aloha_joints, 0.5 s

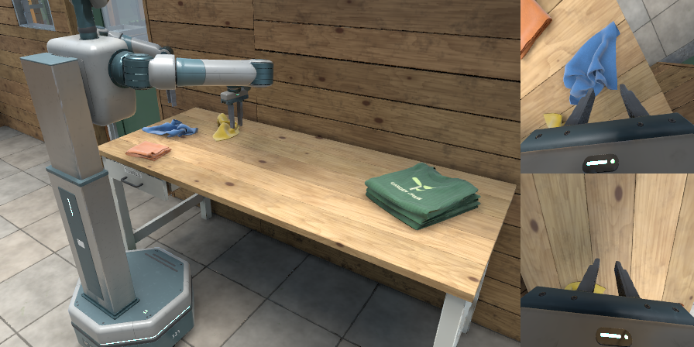R joints 83 43 -97 105 82 -80 -16, 585 -226 932, 0 0 -100, -98 19 0, 36. L joints 93 42 -108 98 90 -73 30, 623 255 949, 0 0 -100, 43 90 0, 61. Torso joints 785. Base. Camera -823 -1428 1648, 70 53 -47, 59 -81 -3
[1.618, 0.734, -1.889, 1.708, 1.566, -1.281, 0.522, 0.47, 1.450, 0.749, -1.692, 1.838, 1.425, -1.399, -0.271, 0.28, 0.785, 0.000, 0.000, 0.000]

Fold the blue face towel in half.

[1.602, 0.720, -1.907, 1.673, 1.562, -1.256, 0.085, 0.44, 1.444, 0.675, -1.671, 1.824, 1.420, -1.420, -0.016, 0.28, 0.785, 0.000, 0.000, 0.000]
